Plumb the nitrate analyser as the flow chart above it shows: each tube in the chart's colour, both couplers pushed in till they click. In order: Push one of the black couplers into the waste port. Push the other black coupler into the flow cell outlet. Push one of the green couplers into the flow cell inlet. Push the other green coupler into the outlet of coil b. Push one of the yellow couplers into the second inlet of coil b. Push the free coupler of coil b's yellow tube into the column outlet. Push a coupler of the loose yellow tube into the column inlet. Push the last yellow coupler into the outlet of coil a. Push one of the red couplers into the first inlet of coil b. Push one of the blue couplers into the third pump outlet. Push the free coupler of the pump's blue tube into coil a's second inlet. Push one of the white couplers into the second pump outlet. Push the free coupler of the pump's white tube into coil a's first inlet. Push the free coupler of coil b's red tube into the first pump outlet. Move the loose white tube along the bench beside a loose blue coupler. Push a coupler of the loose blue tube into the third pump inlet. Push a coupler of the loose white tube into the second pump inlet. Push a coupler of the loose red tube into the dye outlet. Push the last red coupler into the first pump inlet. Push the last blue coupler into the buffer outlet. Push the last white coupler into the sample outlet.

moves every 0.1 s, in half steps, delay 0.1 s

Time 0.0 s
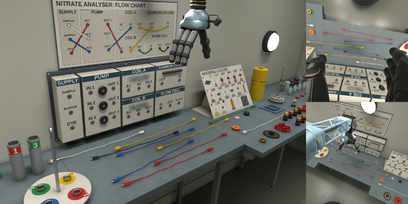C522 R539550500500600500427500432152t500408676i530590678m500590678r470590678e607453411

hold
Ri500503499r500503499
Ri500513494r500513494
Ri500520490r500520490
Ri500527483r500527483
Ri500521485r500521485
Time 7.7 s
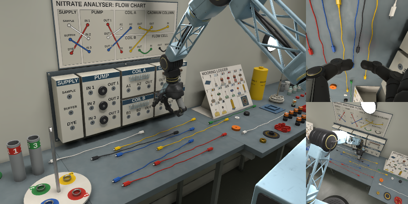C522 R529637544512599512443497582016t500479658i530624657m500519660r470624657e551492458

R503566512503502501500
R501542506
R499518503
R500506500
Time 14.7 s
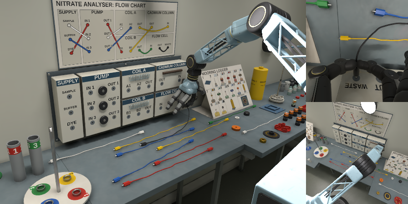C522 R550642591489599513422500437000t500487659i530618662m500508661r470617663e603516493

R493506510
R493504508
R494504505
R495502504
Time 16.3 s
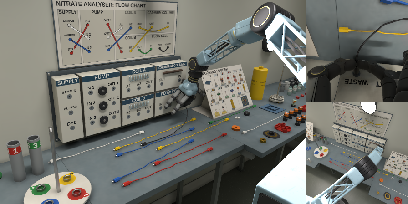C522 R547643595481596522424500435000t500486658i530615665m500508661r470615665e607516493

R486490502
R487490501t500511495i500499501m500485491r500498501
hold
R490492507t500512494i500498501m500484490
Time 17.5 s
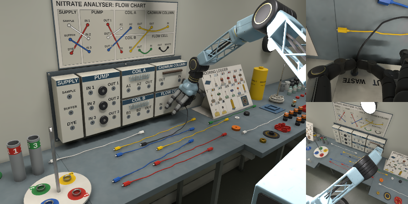C522 R547642593480595523425500434000t500486660i530610669m500508661r470608669e608513492

R499496498t500516489i500498501m500478484r500499501
R494496501
R488494503t500517489i500499501m500476483r500498501
R485492507
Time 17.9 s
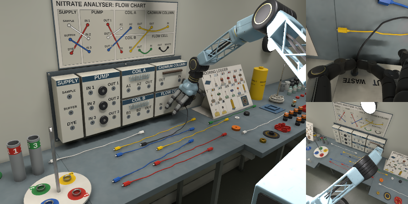C522 R547642593480595523425500434000t500486660i530607670m500508661r470608669e608513492

R485492511t500518488i500498501m500475482r500498501
R485492516
R482492517t500519487i500498501m500474480r500498501
R476490520
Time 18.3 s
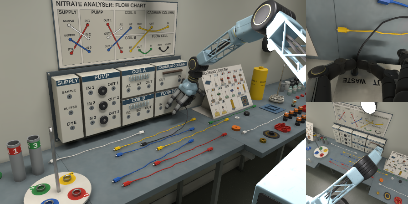C522 R547642594481596522424500435000t500486660i530605671m500508662r470606670e607514493

R473490523i500498501m500472479r500498501
R475492523
R474492525t500520486i500498501m500471477r500498501
R472492526
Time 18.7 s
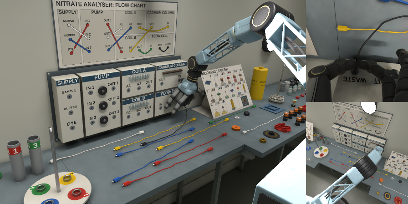C522 R546642594481596522424500435000t500487659i530604672m500508661r470604671e606515493

R475492523t500520486i500498501m500470477r500498502
R483492510t500521486i500498501m500469476r500498502
R492494502
R493494499t500522484i500498501m500468474r500497501
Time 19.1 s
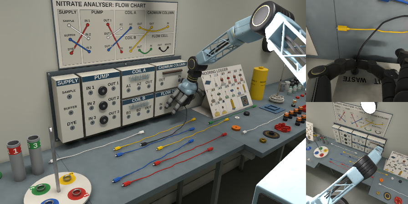C522 R546642594481595523424500435000t500486659i530602673m500507662r470601673e607514492

R494494501
Rt500523483i500497502m500467472
hold
R500500500500500500500t500524482m500466471r500499501
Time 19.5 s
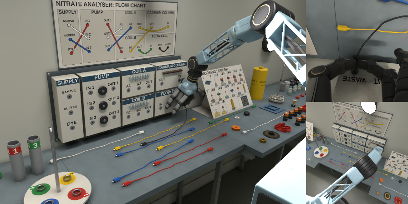C522 R546642594481595523424500435000t500486660i530599674m500507662r470599674e607514492

hold
Rt500525482i500498501m500465470r500498501
hold
R499498498t500525481i500497501m500464468r500497501
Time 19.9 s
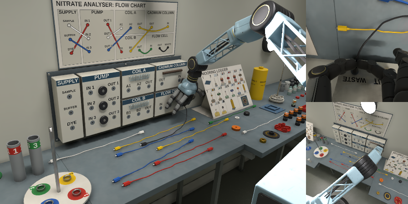C522 R546642594481596522424500435000t500487660i530597675m500507662r470597675e607514493

Rt500524482i500499500m500466470r500499500
Rt500514489i500510495m500479482r500510495
Rt500500495i500520488m500500494r500517491
Rt500493498i500521487m500511498r500522486
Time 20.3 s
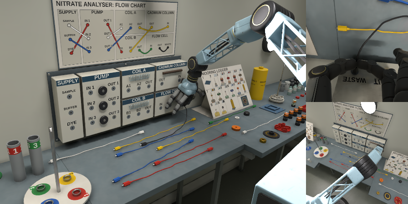C522 R546642594481596522424500435000t500486659i530606671m500508661r470605671e607514493

Rt500492499i500516489m500512499r500516489
Rt500492500i500511491m500511501r500513490
Rt500497500i500507494m500504501
hold
